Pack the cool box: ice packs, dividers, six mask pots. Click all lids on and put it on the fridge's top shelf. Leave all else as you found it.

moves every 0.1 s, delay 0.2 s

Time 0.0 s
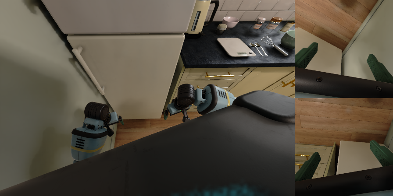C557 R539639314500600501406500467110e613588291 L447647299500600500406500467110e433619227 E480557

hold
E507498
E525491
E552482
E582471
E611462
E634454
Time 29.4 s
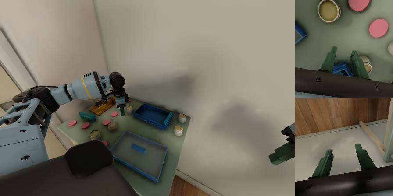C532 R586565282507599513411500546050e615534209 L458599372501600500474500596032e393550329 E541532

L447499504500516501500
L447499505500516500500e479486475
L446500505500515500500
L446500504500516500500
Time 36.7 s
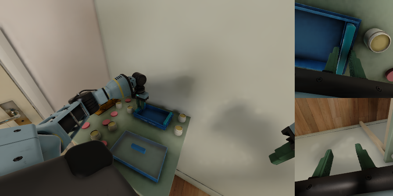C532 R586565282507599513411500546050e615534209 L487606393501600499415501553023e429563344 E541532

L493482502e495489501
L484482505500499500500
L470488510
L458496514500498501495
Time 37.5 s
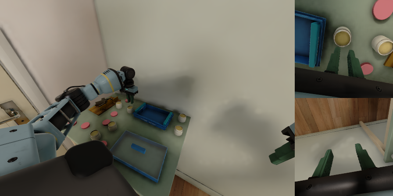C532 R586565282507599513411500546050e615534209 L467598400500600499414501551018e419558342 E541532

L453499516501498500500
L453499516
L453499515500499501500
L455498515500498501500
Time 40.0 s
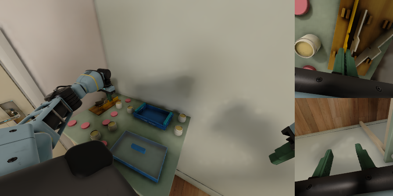C532 R586565282507599513411500546050e615534209 L426606416500600500414500550002e412555340 E541532

L502472500500501500500
L509467497500505500500
L517470493500510500500
L524482490500515500500
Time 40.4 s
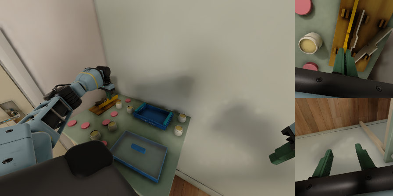C532 R586565282507599513411500546050e615534209 L426600416500600500414500551002e412553340 E541532

L528494489500518500500
L529501489499518500500
L529501489499518499500
L530501488499518499500
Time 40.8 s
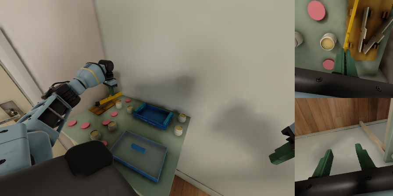C532 R586565282507599513411500546050e615534209 L435591412499600500426499568002e411552340 E541532

L530501488500518500500
L529500489500519500500
L529500489500519500500e506498503
L529501488500518500500
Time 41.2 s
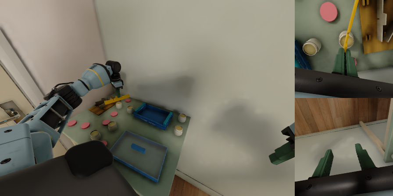C532 R586565282507599513411500546050e615534209 L448591407500600500448500585002e412553340 E541532

L529501488500518500500
L529501489499518500500
L529500489499518499500
L529500489500518499500
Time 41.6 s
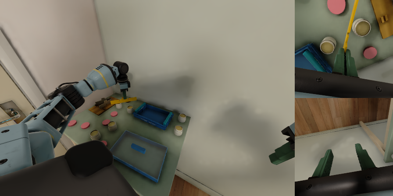C532 R586565282507599513411500546050e615534209 L461592402499600501474499596002e415554341 E541532

L529501488500518500500
L529501488500518500500
L530501489500518500500
L529501489499518500500
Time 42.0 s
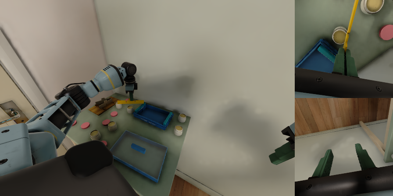C532 R586565282507599513411500546050e615533209 L474592396500600500501500600002e421555343 E541532

L529500488499518500500
L529500489500518500500
L529500489500518500500
L526500490500516499500
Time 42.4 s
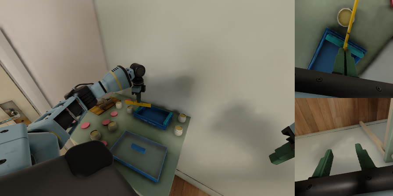C532 R586565282507599513411500546050e615533209 L487592391500600499529501596002e428556344 E541532

L521500492500513499500
L512501495500507500500
L503501498500502500500
L500500500
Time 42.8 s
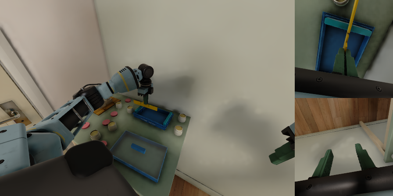C532 R586565282507599513411500546050e615533209 L498592387500600500551500586002e435557345 E541532

hold
L501500499
L509501494e503498500
L517502489
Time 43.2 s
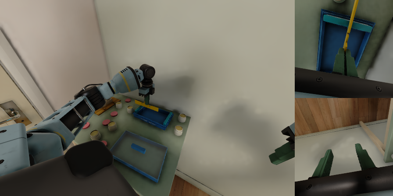C532 R586565282507599513411500546050e615533209 L499592387500600500553500585002e436557345 E541532

L521502486
L521503485500501500500
L518506487
L513510491
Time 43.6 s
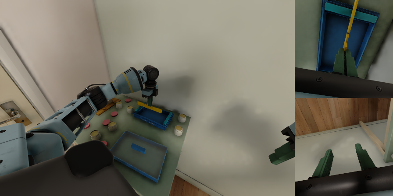C532 R586565282507599513411500546050e615534209 L505593383500600500553500585002e439557346 E541532

L508513495
L503514499
L500514500
L499513500
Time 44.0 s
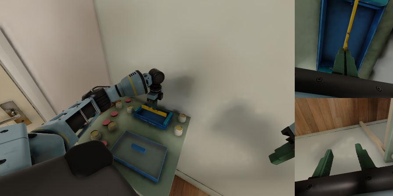C532 R586565282507599513411500546050e615534209 L511597378500600500553500585002e443559345 E541532

L500508500
L500503500
hold
hold
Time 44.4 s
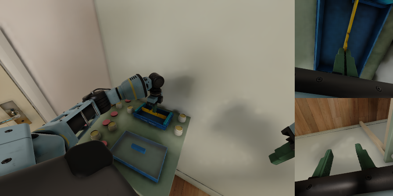C532 R586565282507599513411500546050e615534209 L511602378500600500553500585002e442562345 E541532

L500509500
L500516500
L500513500
L500504500500500500511
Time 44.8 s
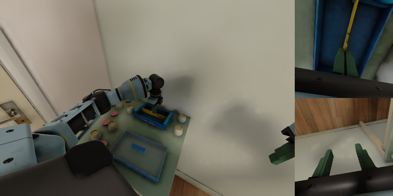C532 R586565282507599513411500546050e615534209 L511605378500600500553500585002e442562345 E541532

hold
L500502500
hold
L500499500
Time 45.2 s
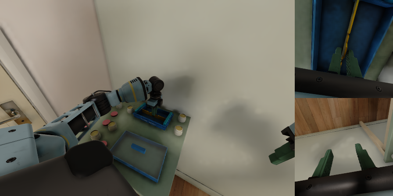C532 R586565282507599513411500546050e615534209 L511607378500600500553500585013e442564345 E541532

L500493500
L499486500
L494481502500497500500
L486479505500493500500
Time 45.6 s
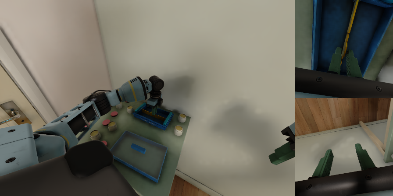C532 R586565282507599513411500546050e615534209 L511605378500600500553500585013e442563345 E541532

L475486510500488500500
L466495513500483500505e474494499
L462499514500481500500e471495498
L462499514500481500500e472496497
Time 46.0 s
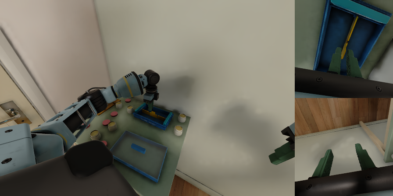C532 R586565282507599513411500546050e615534209 L503598381500600500541500591014e438561345 E541532

L462500513500481500500
L462499514500482500500
L462499514500482501500
L462499514500481501500
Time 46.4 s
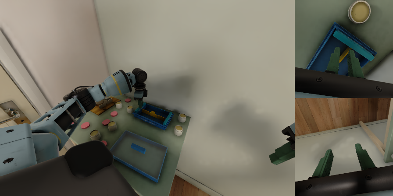C532 R586565282507599513411500546050e615533209 L486598387500600500513500599018e425558344 E541532

L462499514500481500500
L462499514500481500500
L462499514500482500500
L463499514500482500500
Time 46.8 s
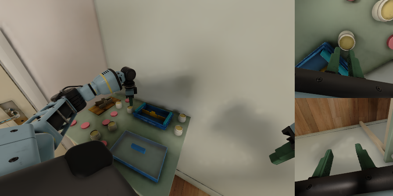C532 R586565282507599513411500546050e615533209 L469597394500600500485500599018e416557341 E541532

L463499514500481500500
L462499514500481501500
L462499514501482501500
L462499514501482500500
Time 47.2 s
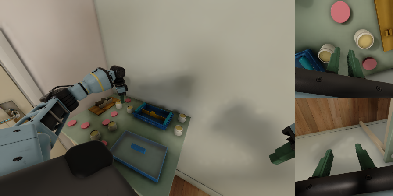C532 R586565282507599513411500546050e615533209 L453597400500600499457501590018e409556338 E541532

L462499514500481500500
L462499514500481501500e495494497
L463499514500482501500e497492498
L463499513500482500500e500497500
